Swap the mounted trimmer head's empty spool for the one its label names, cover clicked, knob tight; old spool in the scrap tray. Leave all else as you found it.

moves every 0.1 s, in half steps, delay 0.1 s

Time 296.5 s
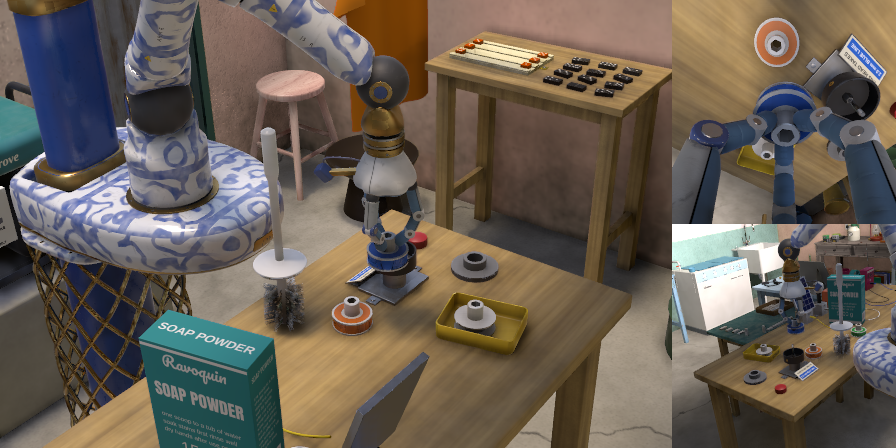C530 R513679553500600500554500584018t500485646i515509646m484509646e445571562

R518488597502504500500
R515498579502504500500
R509504556
R506504530
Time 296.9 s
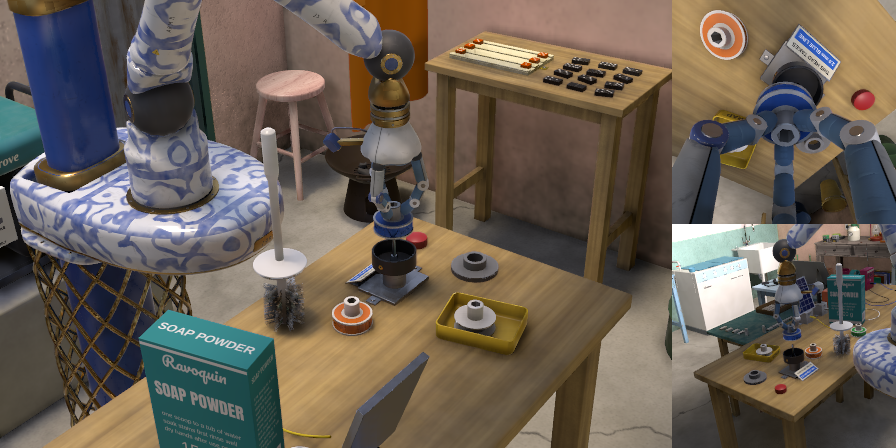C530 R516677571500600499556500583018t500485646i515509646m484509646e448568570

hold
hold
hold
R498516502502496500500
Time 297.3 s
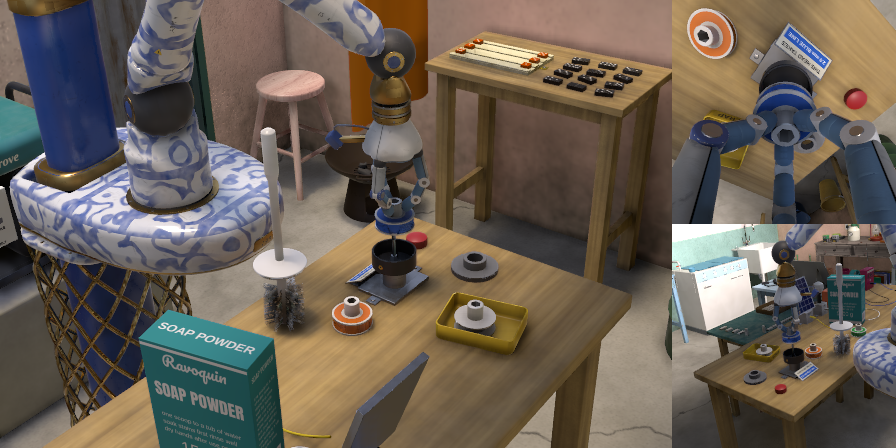C530 R516678574500600500556500583018t500485646i515509646m484509646e449568571

R496534502502492500500
R498542502500492500500
R500542502500494500500
R500536500
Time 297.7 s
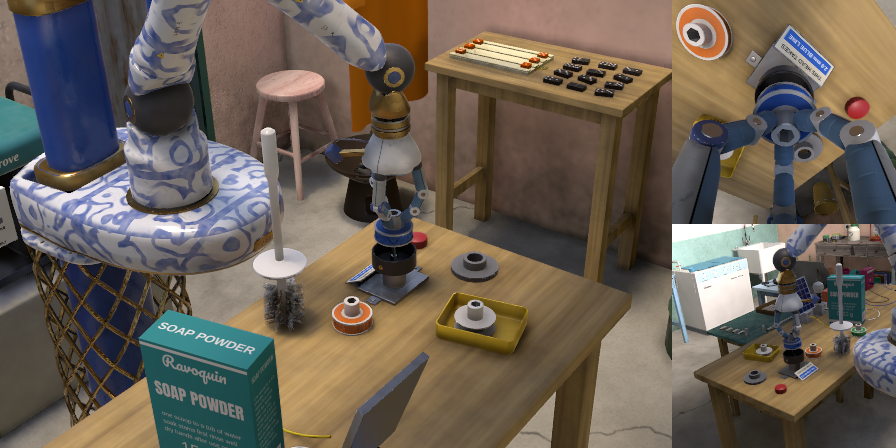C530 R516685574500600500552500585018t500485646i515509646m484509646e451570569

R498530500
R498524500
R500520500
R502520500
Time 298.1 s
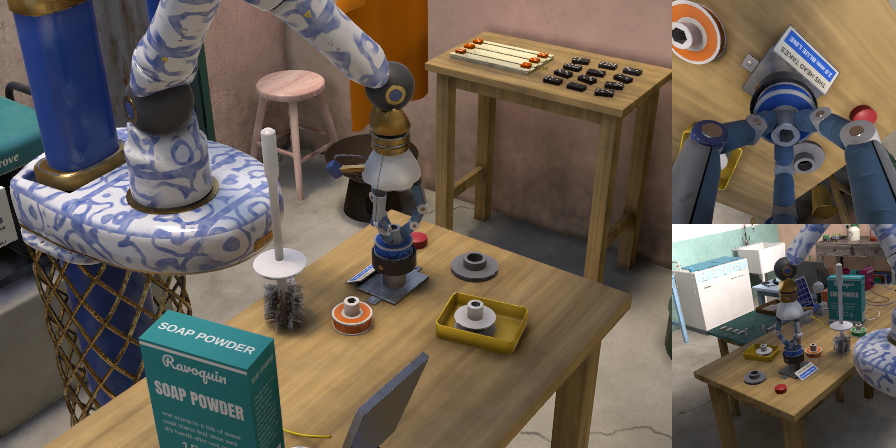C530 R516691574500600501552499586018t500485646i515509646m484509646e455573567

R500522500
R500522500
R500518500
R498510500
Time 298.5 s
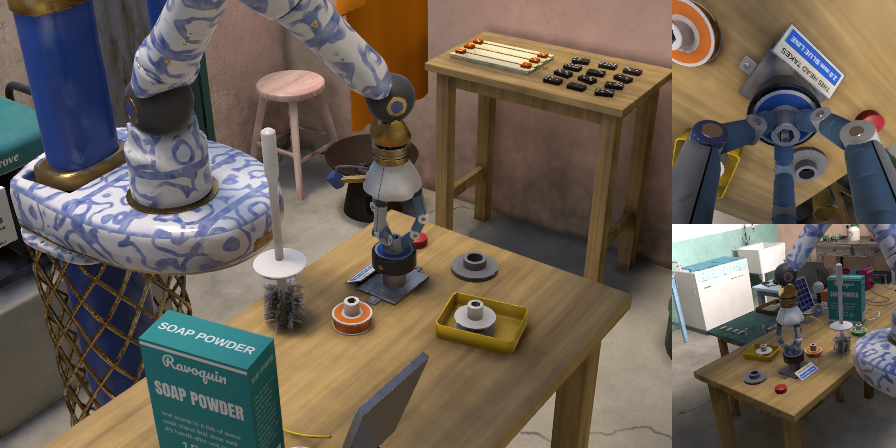C530 R516696574500600501552500586018t500485646i515509646m484509646e458575565

hold
R500502500
hold
Rt500512495i485491492m516491492
Rt500504499i495497498m506497498
R500500500t500499500i501500500m499500500
R500500500i501501500m499501500
R500498500t500498500i501501500m499501500
Ri502501500m498501500
